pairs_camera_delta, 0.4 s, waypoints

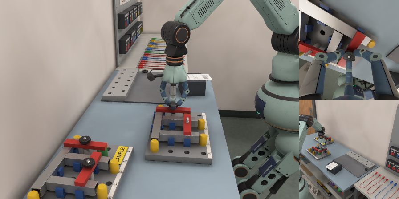R 86 14 1009, 1 91 41, 13 -41 90, 26, tips 0 -21 146, 18 11 146, -18 10 146. Base. Camera 1370, 0 -91 -41

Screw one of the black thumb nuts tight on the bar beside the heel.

position x=+0 y=+1 z=+1 rotation rx=+0.4 ry=+36.3 rz=+16.6 grip=-15 thumb thumb_x=+0 thumb_y=+10 thumb_z=-4 index index_x=-12 index_y=-7 index_z=-6 middle middle_x=+11 middle_y=-8 middle_z=-6 | base forward=+0 left=+0 turn_left=+0.0
